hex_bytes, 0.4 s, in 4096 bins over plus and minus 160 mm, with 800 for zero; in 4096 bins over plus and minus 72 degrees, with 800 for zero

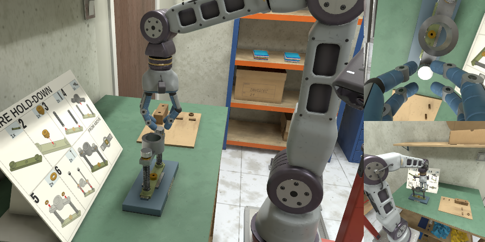R -46 362 778, 0 100 -1, -99 0 -13, 18, tips 18 -17 147, 18 17 147, -18 17 147, -18 -17 147. Base. Camera 533, 1 42 91, 100 -3 0

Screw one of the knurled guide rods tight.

8008008007FB7FE2AADC9800800800800800800800800800800800800800800800
